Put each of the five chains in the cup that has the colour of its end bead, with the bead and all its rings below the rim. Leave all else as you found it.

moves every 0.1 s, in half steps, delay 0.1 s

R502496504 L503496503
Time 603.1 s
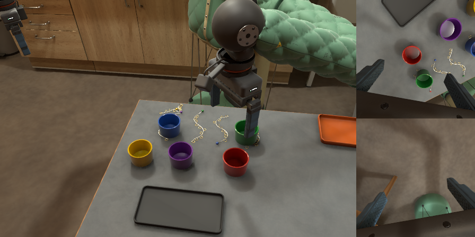C543 R362618473500600500451500587110e376581598 L517616371500600500450500587110e623616411

hold
hold
R501498501 L500496503
hold
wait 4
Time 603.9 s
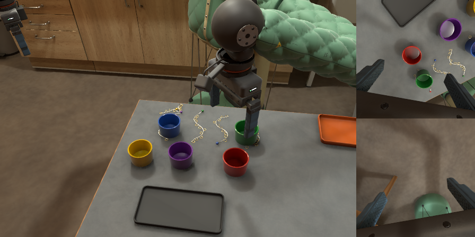C543 R362618473500600500451500587110e376581598 L517616371500600500450500587110e623616411

hold
hold
hold
hold
hold
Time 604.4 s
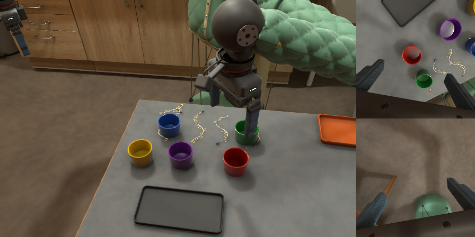C543 R362618473500600500451500587110e376581598 L517616371500600500450500587110e623616411

hold
hold
hold
hold
hold
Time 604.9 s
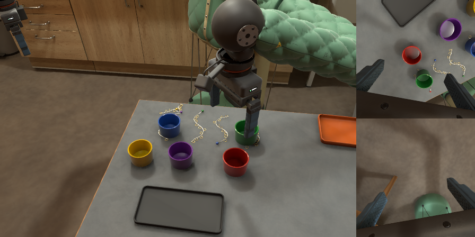C543 R362618473500600500451500587110e376581598 L517616371500600500450500587110e623616411

hold
hold
hold
hold
hold
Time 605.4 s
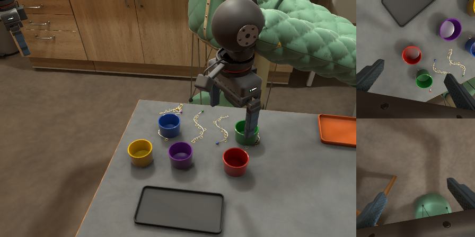C543 R362618473500600500451500587110e376581598 L517616371500600500450500587110e623616411

hold
hold
hold
hold
hold
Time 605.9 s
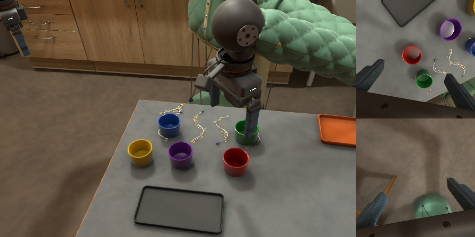C543 R362618473500600500451500587110e376581598 L517616371500600500450500587110e623616411

hold
hold
hold
hold
hold
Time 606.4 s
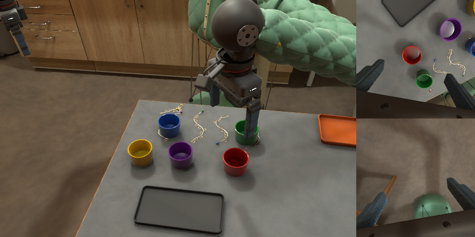C543 R362618473500600500451500587110e376581598 L517616371500600500450500587110e623616411

hold
hold
hold
hold
hold
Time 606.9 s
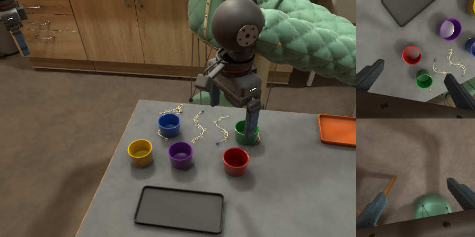C543 R362618473500600500451500587110e376581598 L517616371500600500450500587110e623616411

hold
hold
hold
hold
hold
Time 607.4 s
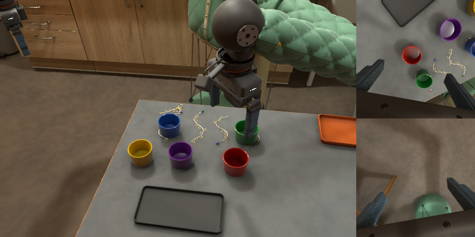C543 R362618473500600500451500587110e376581598 L517616371500600500450500587110e623616411

hold
hold
hold
hold
hold
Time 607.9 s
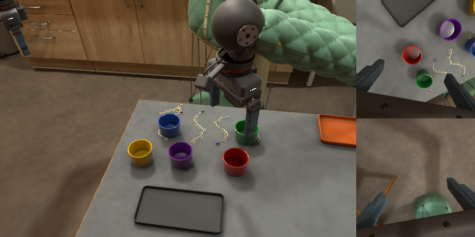C543 R362618473500600500451500587110e376581598 L517616371500600500450500587110e623616411

hold
hold
hold
hold
hold
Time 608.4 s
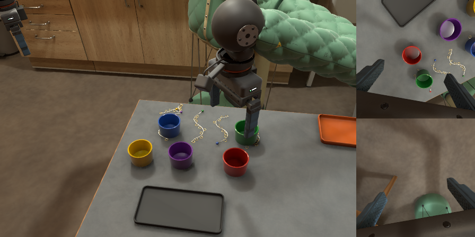C543 R362618473500600500451500587110e376581598 L517616371500600500450500587110e623616411

hold
hold
hold
hold
hold
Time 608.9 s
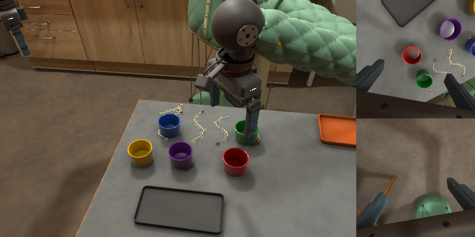C543 R362618473500600500451500587110e376581598 L517616371500600500450500587110e623616411

hold
hold
hold
hold
hold
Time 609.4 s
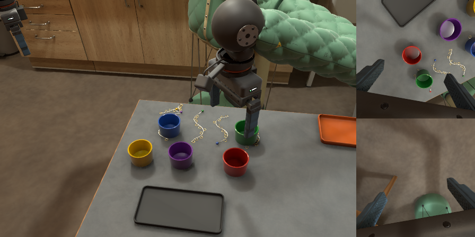C543 R362618473500600500451500587110e376581598 L517616371500600500450500587110e623616411

hold
hold
hold
hold
hold
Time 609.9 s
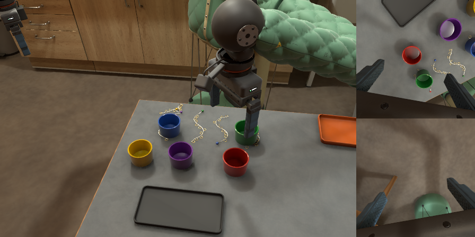C543 R362618473500600500451500587110e376581598 L517616371500600500450500587110e623616411

hold
hold
hold
hold
hold
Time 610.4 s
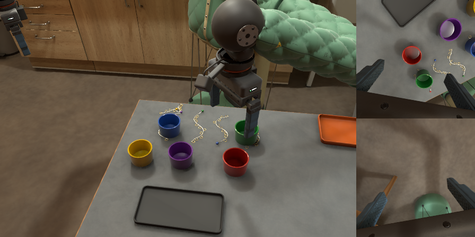C543 R362618473500600500451500587110e376581598 L517616371500600500450500587110e623616411

hold
hold
hold
hold
hold
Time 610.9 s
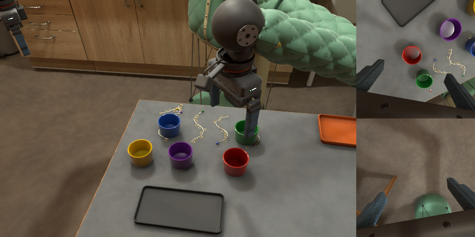C543 R362618473500600500451500587110e376581598 L517616371500600500450500587110e623616411

hold
hold
hold
hold
hold
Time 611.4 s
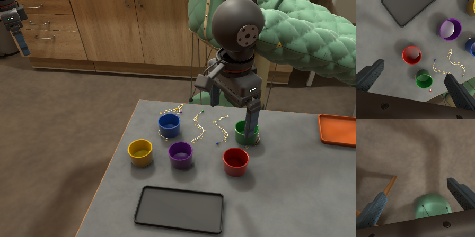C543 R362618473500600500451500587110e376581598 L517616371500600500450500587110e623616411

hold
hold
hold
hold
hold
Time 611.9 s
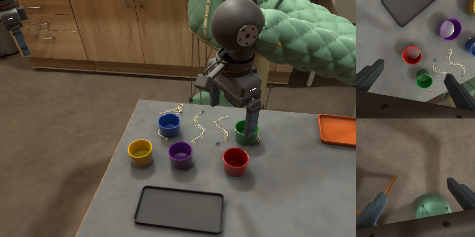C543 R362618473500600500451500587110e376581598 L517616371500600500450500587110e623616411

hold
hold
hold
hold
hold
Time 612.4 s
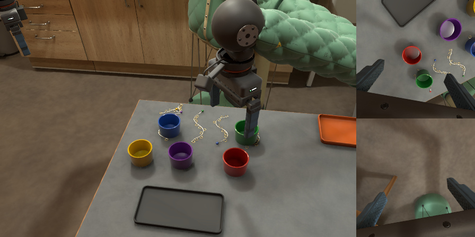C543 R362618473500600500451500587110e376581598 L517616371500600500450500587110e623616411

hold
hold
hold
hold
hold
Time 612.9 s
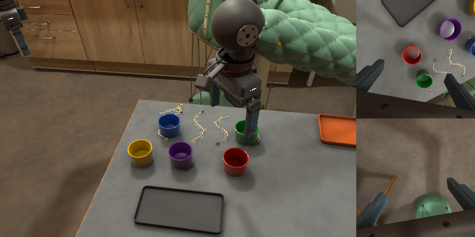C543 R362618473500600500451500587110e376581598 L517616371500600500450500587110e623616411

hold
hold
hold
hold
hold
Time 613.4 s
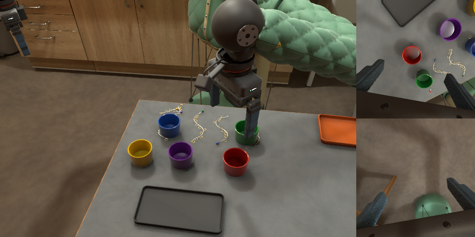C543 R362618473500600500451500587110e376581598 L517616371500600500450500587110e623616411

hold
hold
L506500511500500500460e504490501
L509502519500500500460e510488504
L511504524500500500460e512490505
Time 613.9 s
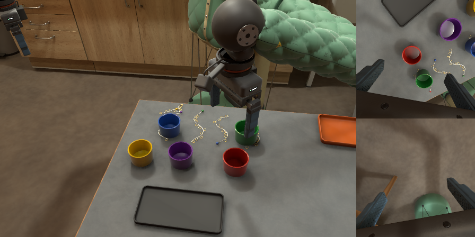C543 R362618473500600500451500587110e376581598 L517616371500600500450500587106e624616411

L511502524500500500460e512490505
L512502522500500500460e512494505
L512504522500500500460e512496505
L515506528500500500460e514498508
L521510536e522504512
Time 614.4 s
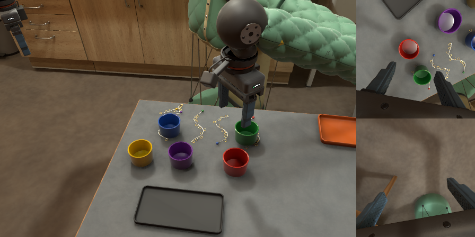C543 R362618473500600500451500587110e376582598 L520618377500600500450500587070e628617413

L524512542500500500469e525508515
L524514544e525510515
L526514549e528512517
L536530567e538526527
L546538583e550536538
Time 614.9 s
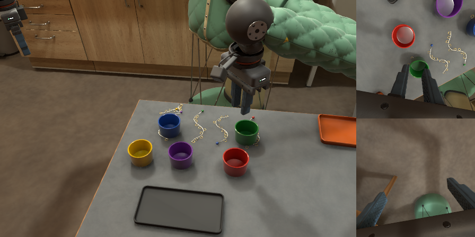C543 R362618473500600500451500587110e376582598 L526623387500600500450500587024e635621418

L550550590e554546545
L549556589e551552548
L546566583e550556552
L540572575e544552552
R500498503 L529566554500502500500e536540544
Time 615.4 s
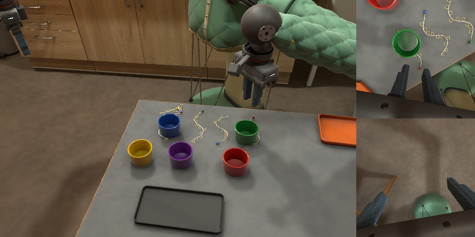C543 R362618473500600500451500587110e376582598 L538637409500600500450500587024e649635431

L518550533e524526530
L509526519
L503506508
hold
hold
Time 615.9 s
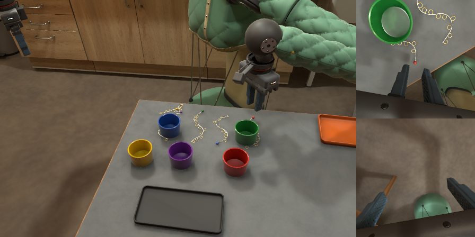C543 R362618473500600500451500587110e376582598 L542648417500600499451501587024e656642439

hold
hold
L502494504
hold
hold
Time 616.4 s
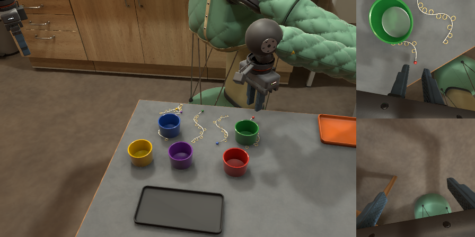C543 R362618473500600500451500587110e376582598 L542648417500600500451500587024e656642439

L500496503
hold
hold
hold
hold
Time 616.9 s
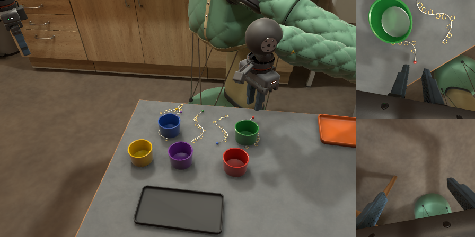C543 R362618473500600500451500587110e376582598 L542648417500600500451500587024e655642439

hold
hold
hold
hold
hold
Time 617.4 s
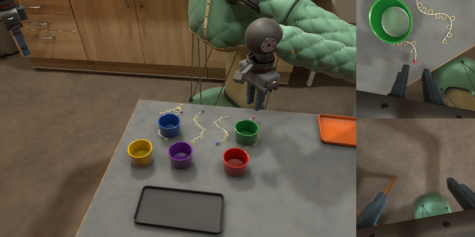C543 R362618473500600500451500587110e376582598 L542648417500600500451500587024e655642439

hold
hold
hold
hold
hold
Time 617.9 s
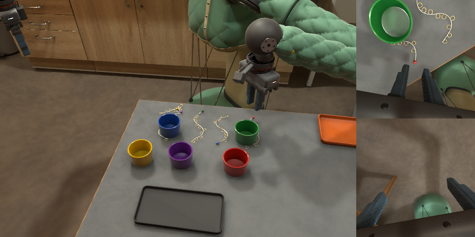C543 R362618473500600500451500587110e376582598 L542648417500600500451500587024e655642439

hold
hold
hold
hold
hold
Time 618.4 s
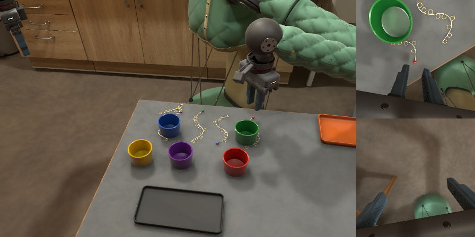C543 R362618473500600500451500587110e376582598 L542648417500600500451500587024e655642439

hold
hold
hold
hold
hold
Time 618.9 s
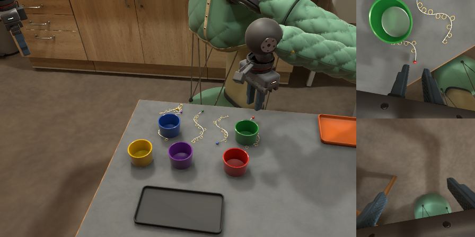C543 R362618473500600500451500587110e376582598 L542648417500600500451500587024e655642439

hold
hold
hold
hold
hold
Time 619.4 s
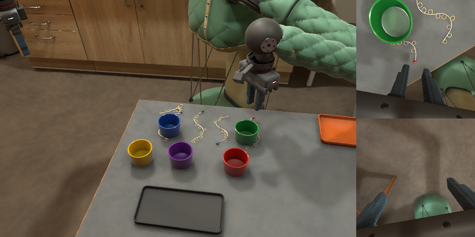C543 R362618473500600500451500587110e376582598 L542648417500600500451500587024e655642439

hold
hold
hold
hold
hold
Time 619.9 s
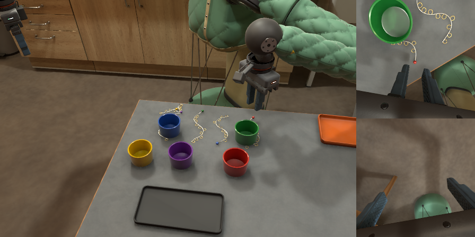C543 R362618473500600500451500587110e376582598 L542648417500600500451500587024e655642439

hold
hold
hold
hold
hold
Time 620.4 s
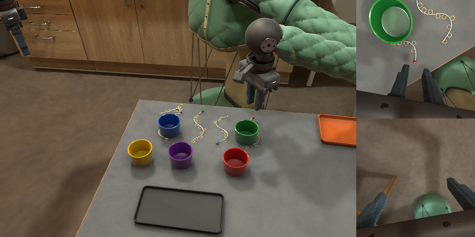C543 R362618473500600500451500587110e376582598 L542648417500600500451500587024e655642439

hold
hold
hold
hold
hold
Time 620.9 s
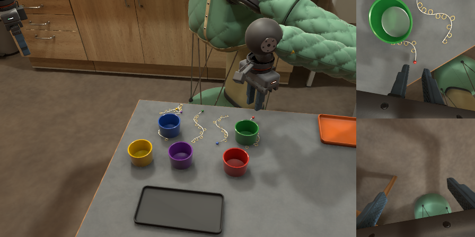C543 R362618473500600500451500587110e376582598 L542648417500600500451500587024e655642439

hold
hold
L503530503
L504562504
L504560504
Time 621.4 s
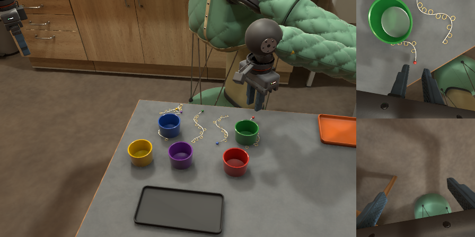C543 R362618473500600500451500587110e376582598 L542652417500600500451500587024e657644442

L501536501
L501514501e503492500
hold
L500496503
L500496503500500500476
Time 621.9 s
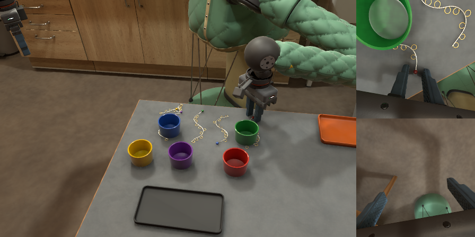C543 R362618473500600500451500587110e376582598 L542660417500600500451500587024e659645444

hold
hold
hold
hold
hold
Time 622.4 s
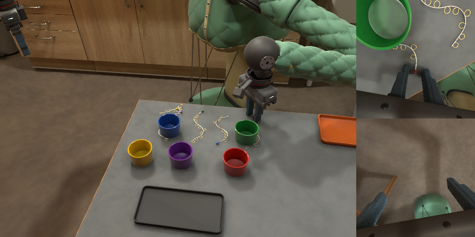C543 R362618473500600500451500587110e376582598 L542660417500600500451500587024e659645443

hold
hold
hold
hold
hold
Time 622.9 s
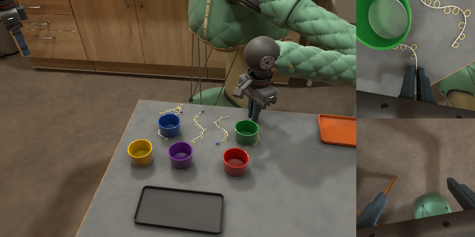C543 R362618473500600500451500587110e376582598 L542660417500600500451500587006e659645443

hold
R500494503 L501494501
R500484503e504490487 L501484501e497482494
R503466503e504474487 L500466503e497466494
R503450503e504462487 L500450503e495452493
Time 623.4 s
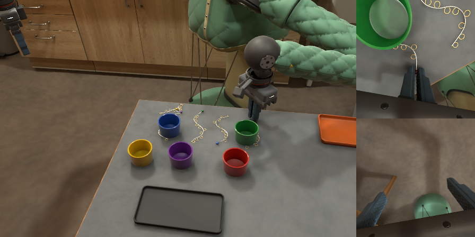C543 R362617473500600500451500587110e376581598 L542659417500600500451500587005e659644443

R502442504e504458484 L500442503e494450492
R500444503e504456484 L500444503e494448492
R500452503e502458486 L501450501e497448494
R500454503e504460487 L501454501e498446496
R502462504e501466487 L500462503e500450497
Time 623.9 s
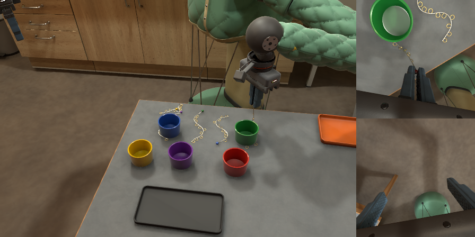C543 R362604473500600500451500587110e376568598 L542646417500600500451500587005e658632443

R503478503e501480487 L500478503e501466496
hold
R500498503
hold
hold
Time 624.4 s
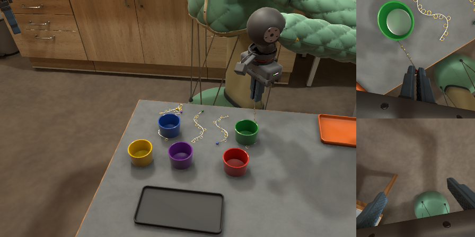C543 R362600473500600500451500587110e376563598 L542641417500600500451500587005e659626444

hold
hold
L501492501
L504478487
L507462469
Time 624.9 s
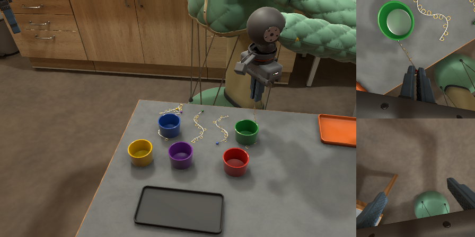C543 R362599473500600500451500587110e376563598 L542641417500600500451500587005e659626444

L513458439
L518460419
L518460416e486476476
L516460427
L513454444
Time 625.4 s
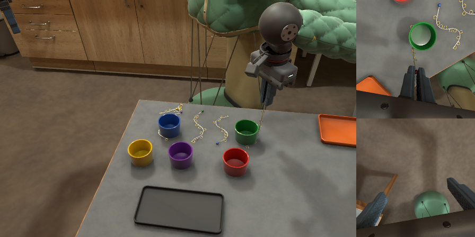C543 R362600473500600500451500587110e376563598 L546632401500600501451499587005e656624440

L510444460499498501500
L505434480e485462475
L503428491e491438475
L500426500e496428477
L500432503e498434482
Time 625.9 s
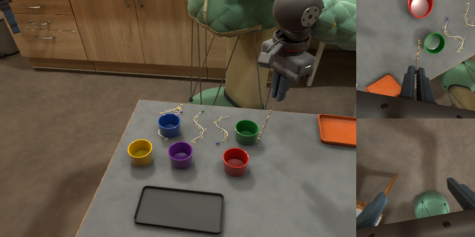C543 R362599473500600500451500587110e376563598 L548617391499600500450500587005e654616435

L500442503e495444485
L501458501e497456489
L501474501
hold
hold
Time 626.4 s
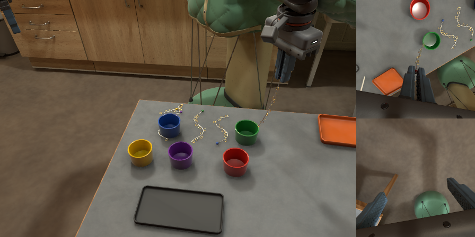C543 R362600473500600500451500587110e376563598 L548605391500600500450500587005e654604433

hold
hold
hold
L502496504
hold
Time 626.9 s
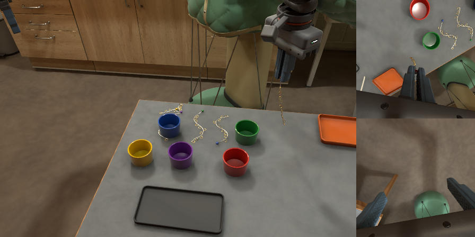C543 R362599473500600500451500587110e376563598 L548605391500600500450500587005e654604433

L502496504
hold
hold
hold
hold
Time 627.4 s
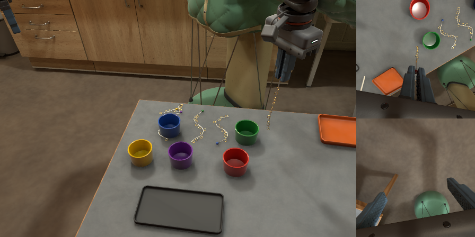C543 R362599473500600500451500587110e376563598 L548605391500600500450500587005e654605433

hold
hold
hold
hold
hold
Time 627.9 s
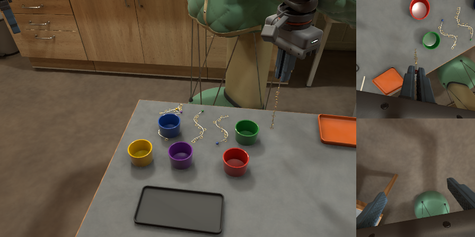C543 R362599473500600500451500587110e376563598 L548605391500600500450500587005e654605433

hold
hold
hold
hold
hold
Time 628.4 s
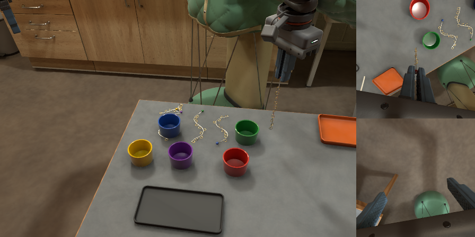C543 R362599473500600500451500587110e376563598 L548605391500600500450500587005e654605433

hold
hold
hold
hold
hold
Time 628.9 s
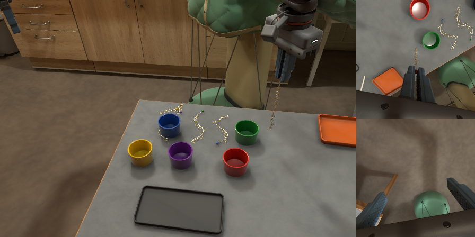C543 R362599473500600500451500587110e376563598 L548605391500600500450500587005e654605433

hold
hold
hold
hold
hold
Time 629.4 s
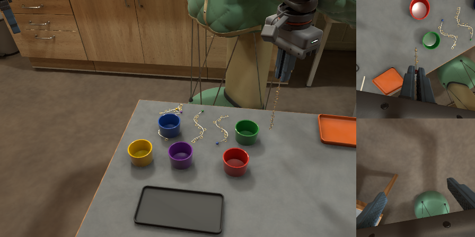C543 R362599473500600500451500587110e376563598 L548605391500600500450500587005e654605433

hold
hold
hold
hold
hold
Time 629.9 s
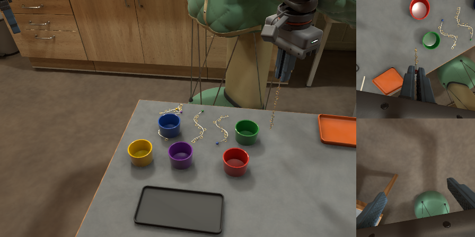C543 R362599473500600500451500587110e376563598 L548605391500600500450500587005e654605433

hold
hold
hold
hold
hold
